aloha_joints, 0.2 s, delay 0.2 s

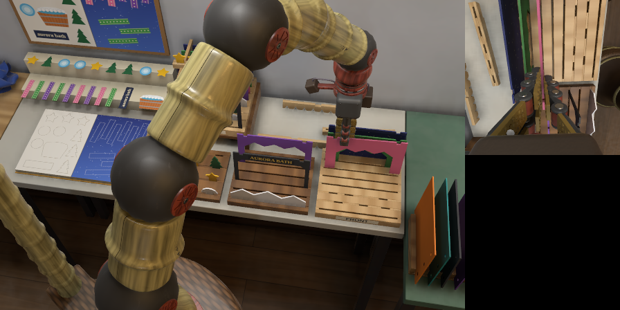R joints -4 24 25 88 -2 42 62, 642 38 152, 3 -2 -100, -83 -55 -1, 2. Torso joints 249. Base. Camera -62 -368 1172, 39 45 -81, 70 -71 -6
[-0.072, 0.411, 0.434, 1.533, -0.037, 0.735, 1.083, 0.02, 0.249, 0.000, 0.000, 0.000]

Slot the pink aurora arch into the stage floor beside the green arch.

[-0.075, 0.415, 0.441, 1.535, -0.038, 0.719, 1.087, 0.00, 0.249, 0.000, 0.000, 0.000]
